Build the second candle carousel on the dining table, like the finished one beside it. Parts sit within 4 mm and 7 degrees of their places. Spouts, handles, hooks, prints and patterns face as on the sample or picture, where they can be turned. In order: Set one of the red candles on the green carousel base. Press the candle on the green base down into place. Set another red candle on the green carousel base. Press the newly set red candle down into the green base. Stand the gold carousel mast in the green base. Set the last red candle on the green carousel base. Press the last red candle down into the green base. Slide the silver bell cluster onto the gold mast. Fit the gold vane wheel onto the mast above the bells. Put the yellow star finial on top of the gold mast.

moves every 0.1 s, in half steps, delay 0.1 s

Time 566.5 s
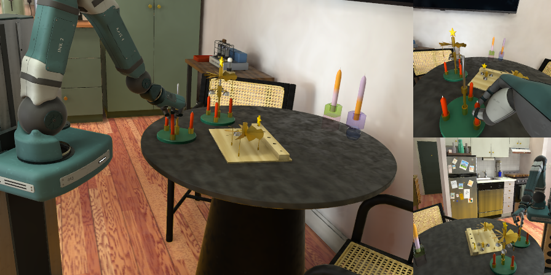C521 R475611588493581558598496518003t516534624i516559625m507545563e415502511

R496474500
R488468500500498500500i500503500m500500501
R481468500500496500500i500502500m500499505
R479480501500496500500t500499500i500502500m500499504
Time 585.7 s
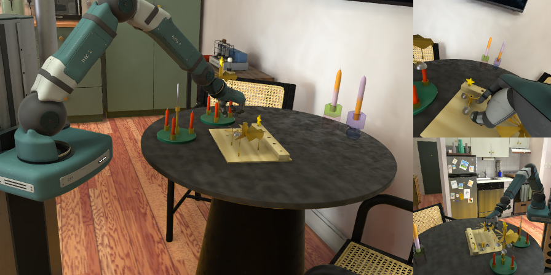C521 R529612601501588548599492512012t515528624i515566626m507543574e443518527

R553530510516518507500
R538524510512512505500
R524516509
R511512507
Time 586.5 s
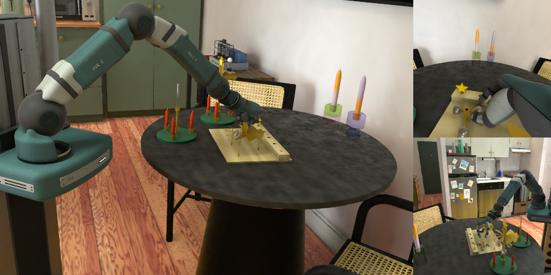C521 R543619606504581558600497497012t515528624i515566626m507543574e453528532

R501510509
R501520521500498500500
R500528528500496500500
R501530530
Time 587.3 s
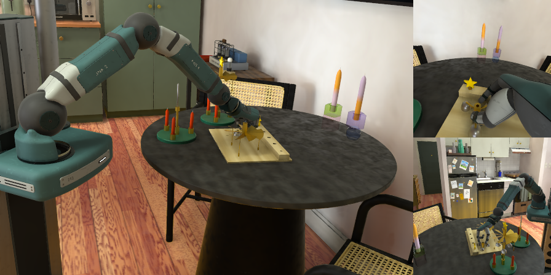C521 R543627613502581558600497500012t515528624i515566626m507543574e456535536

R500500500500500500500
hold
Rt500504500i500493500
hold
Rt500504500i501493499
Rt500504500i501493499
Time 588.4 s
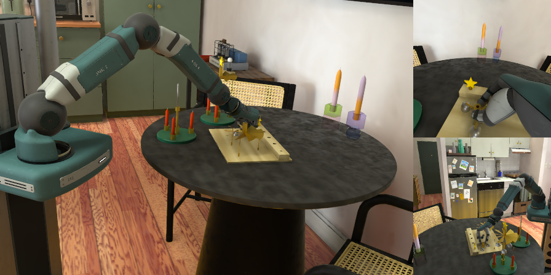C521 R543627613502581558600497500005t515531624i516558626m507543573e456535536

R500490500i501492498m500500497
R499478498t501506499i501495499m500500497
R492464498t501505499i501496499m500500497
R482450497m500500497
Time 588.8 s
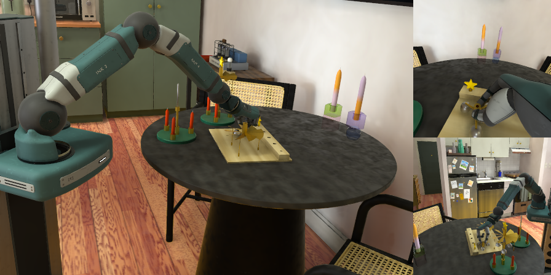C521 R543624613502581558600497500004t515532624i516558626m507543570e455534536

R467430496502498499500t501506499i501494498
R457416495t501507498i501493497m500501498
R449410493501496502500t501508498i501492497m500501498
R445412493t502509497i501491497m500500497
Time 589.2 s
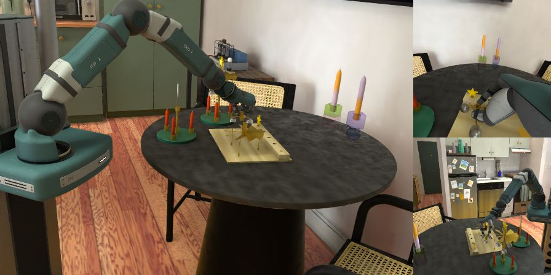C521 R537610612502580559600496501004t515531624i516558626m507544567e448524532

R439414492501496502500t502510497i501490497m500500497
R435418492500494500500t502511497m500501498
R429422491500494500500t501510497
R424426489500494500500
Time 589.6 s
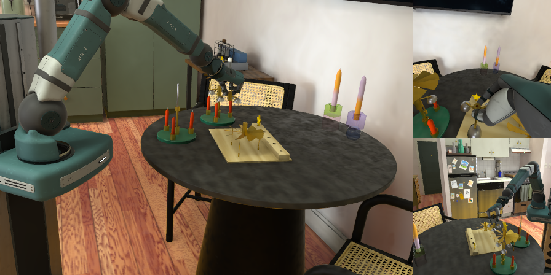C521 R524591610500580560600497505004t516532624i516558625m507545564e435512524

R417434489500492500500
R413442487498490501500
R407454485498490501500
R402466484498488501500
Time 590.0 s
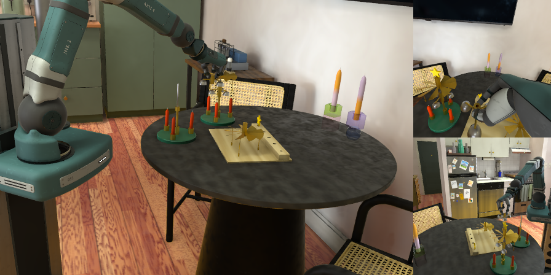C521 R506577607497580560599496510004t516532624i516558625m507545563e421503514

R404484483498488501500
R412498485498488501500
R429508491498490501500
R449514493498492501500
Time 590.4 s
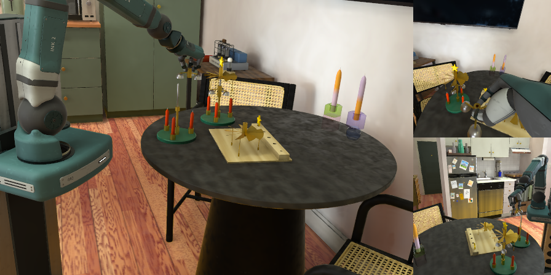C521 R486573602492581559598497519004t516532624i516558626m507545563e408499503

R470516497t501508498i502491497m500500499
R488512500t501505499i501494498
R497506502500498500500t500504499i500495499m500499501
Rm500499503
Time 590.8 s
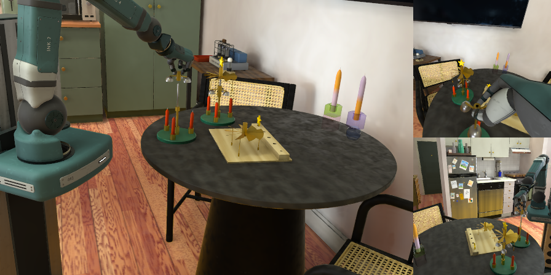C521 R479575601490581558598497522005t516532624i516558626m507545563e405499500

Ri501495499
Rm500500503
R500500500
R499502498
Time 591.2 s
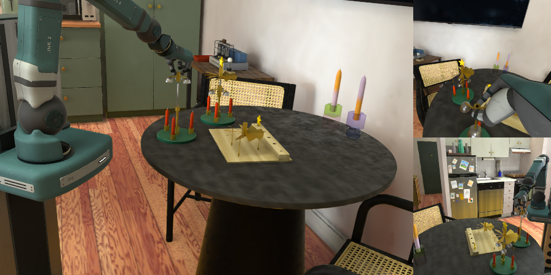C521 R479576601490581558597497522005t515532624i516559626m507544566e405499500

R501504497500500500500
R501504497
R501506497
R499508498
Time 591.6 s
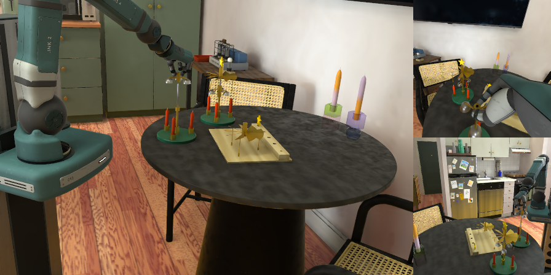C521 R479576601490581558597497522005t515532624i516559626m507544567e405499501

R500510500
R500508500
R500506500
R500504500
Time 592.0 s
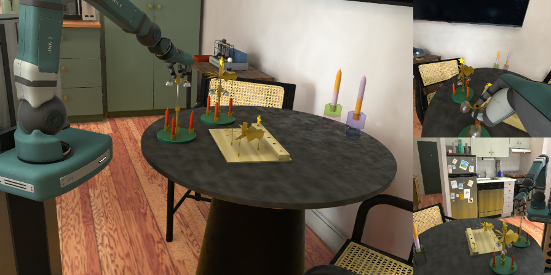C521 R479578601490581557597497522005t515532624i516559626m507544567e406499501

hold
hold
hold
R499506498
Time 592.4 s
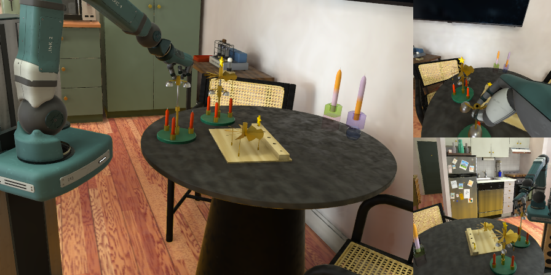C521 R479579601490581558597497522005t515532624i516559626m507544567e406499502

R500514500
R500520500504504502500
R501522497508506502500t501505499
R500526496511508503500t502506499i501493498m500500499
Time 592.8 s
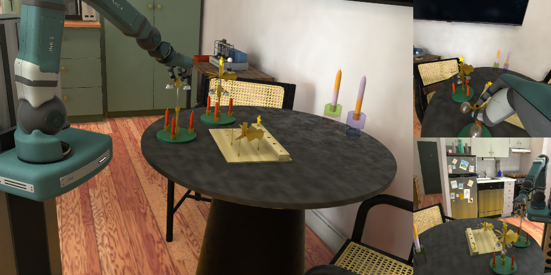C521 R479582601490580559598497521005t515532624i516559626m507544567e407499503

R498528497516510504500t502507498i501492497
R498530497518510503500t501505499i500495498
R500530496516510504500
R500532496516510504500
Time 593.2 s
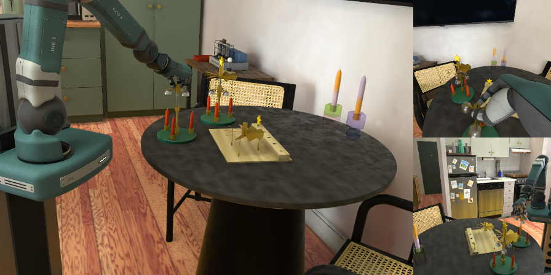C521 R479587601492573568599497514005t516531624i516558626m507544566e409500504

R498532497518510503500m500500501
R498532497520510502500
R500530496518508503500
R501528497515506502500
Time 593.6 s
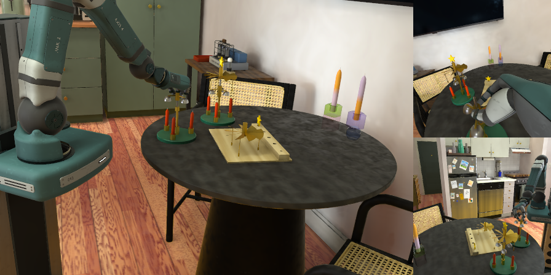C521 R479594600496563578600499507005t516531624i516558626m507544567e413501509

R499524498514506501500
R499518498510504501500
R499510498505502501500
hold
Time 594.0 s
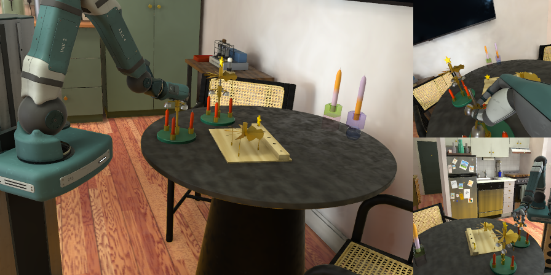C521 R479599600498555584600500503005t516531624i516558626m507545567e417502514

hold
R500500500
hold
Rt500504499i500497499
R500498500t500501500i500499500
R500496500t500499500i500501500
R501496497t500497500i499503500
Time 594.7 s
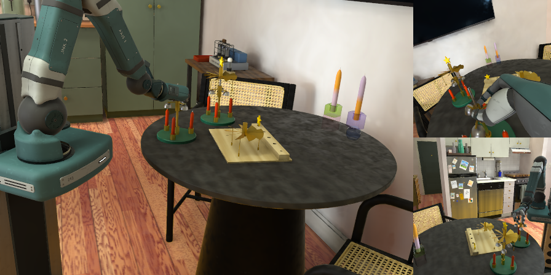C521 R479599600498554584600500502005t516531624i516559626m507545567e417503514

R500496493502502499500t500495500i499505500
R499492482
R503488470497504499500t500499500i500504500m500499503
R522484454490506499500m500499505
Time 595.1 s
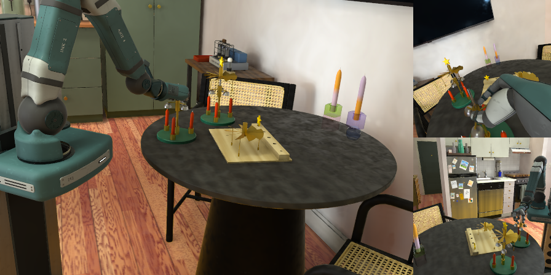C521 R479598598499553585600499501012t516527625i515563626m507545567e416502513

R542484442482508497500m499499505
R563490442475508494500
R579496446471508494500m499500502
R589502450470506497500m500500502
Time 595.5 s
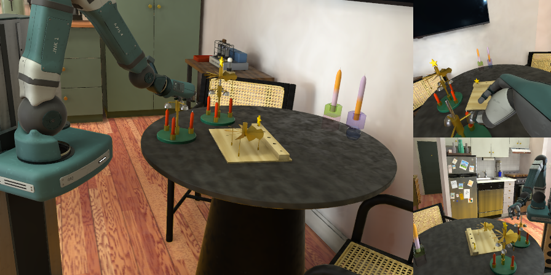C521 R487596587505563577600496496011t516528625i515565626m506543572e413500506

R592506452471506499500
R593508454474504499500
R596510457474504499500
R597512459475502501500
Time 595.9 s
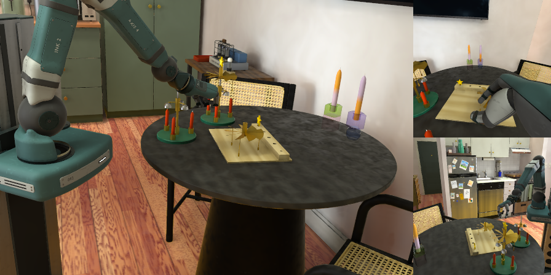C521 R507597577509578562600494493011t516528625i515565626m506543574e419501507

R595514460478502502500
R587514462480502502500
R578514467485500502500
R560510476488500500500
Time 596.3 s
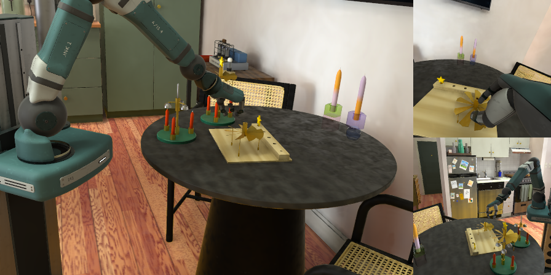C521 R526601569508588548600495494011t516528625i515565626m506543574e430506510

R544508483491500501500
R524506493496500500500
R509508499
hold
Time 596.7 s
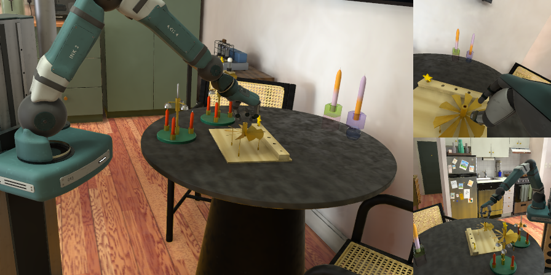C521 R536603565506591542600496494011t516528625i515565626m506543574e437509511

R500500500
hold
R500500500
R501502502
R501510509500498500500
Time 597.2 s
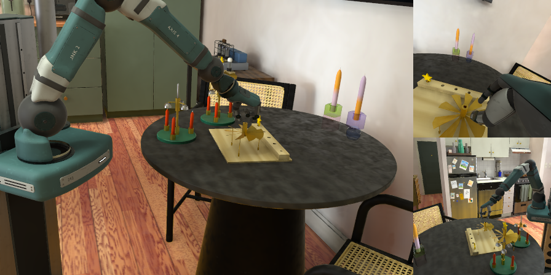C521 R536604566507591542600495494011t516528625i515565626m506543574e438509512

R500518519500496500500
R500526528500496500500
R501530530500496500500
R500524523500496500500
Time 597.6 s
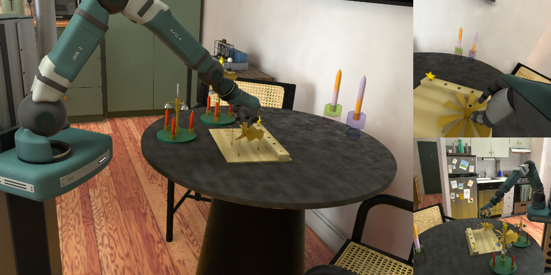C521 R537607569506591542600495497011t516528625i515565626m506543574e440511514

R500516516
hold
R499502503
hold
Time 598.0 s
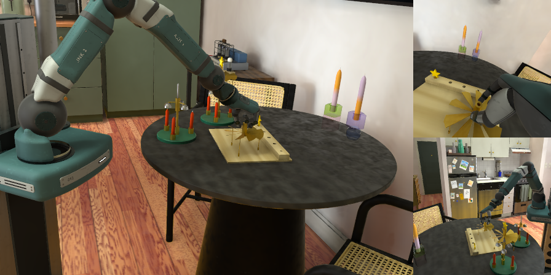C521 R537611573505591542600496499011t516528625i515565626m506543574e443513516

hold
Rt499506500i500494500
R500498500
Ri500494500
Rt500505500i501493500
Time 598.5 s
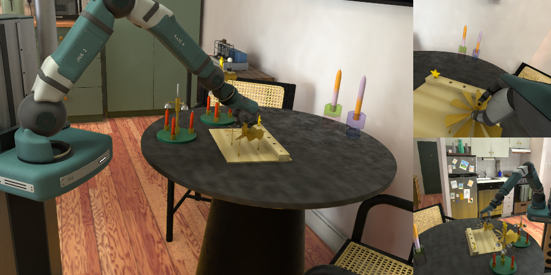C521 R537611573505591542600496499006t515531625i515562626m506543574e443513516

Rt501504499i501495499
Rt501508498i501491497m500500498
R499498498t502511496i502489495m500500497
R499486498t501511496
